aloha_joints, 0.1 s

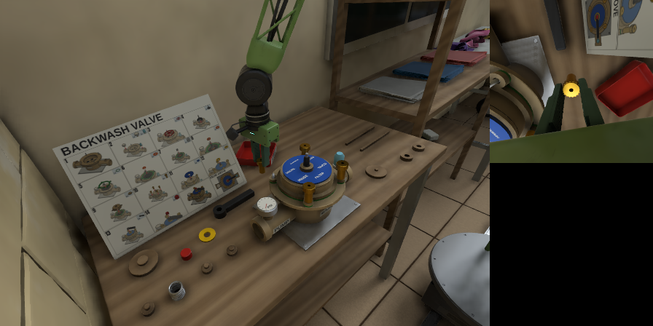R joints 4 62 94 0 24 -47, 916 -60 83, 0 0 -100, 67 -74 0, 26. Torso joints 861. Base. Camera 911 567 529, 7 -82 -57, -99 -1 -11
[0.070, 1.077, 1.649, 0.006, 0.417, -0.815, 0.25, 0.861, 0.000, 0.000, 0.000]

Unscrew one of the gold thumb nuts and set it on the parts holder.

[0.075, 1.104, 1.636, 0.007, 0.402, -0.507, 0.18, 0.861, 0.000, 0.000, 0.000]
